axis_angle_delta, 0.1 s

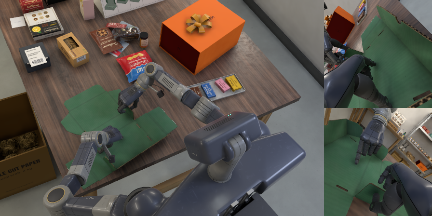R 611 -89 50, 0 19 -98, 0 98 19, 15, tips 17 24 106, 17 65 108, 6 43 74, -10 40 66, -22 39 60. L 522 50 12, 22 2 -98, -8 100 0, 72, tips 15 12 123, 15 -107 123, 6 -44 74, -10 -40 66, -22 -39 60. Base. Camera -178 476 1496, 41 -41 -82, -60 -80 10

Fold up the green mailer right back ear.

right position: 1.3 -1.6 -0.7; rotation: -1.00 0.03 0.09 5.7; gripper: 0.9; thumb: 0.1 0.3 0.0; index: 0.1 -0.5 0.0; middle: 0.0 0.0 0.0; ring: 0.0 0.0 0.1; little: 0.0 0.0 0.1
left position: -0.2 -0.1 -1.7; rotation: 0.07 0.74 -0.67 1.0; gripper: 5.7; thumb: 0.4 -1.9 0.4; index: 0.5 -0.3 -0.2; middle: 0.0 0.0 0.0; ring: 0.0 0.0 0.0; little: 0.0 0.0 0.0
base: 0.0 0.0 0.0
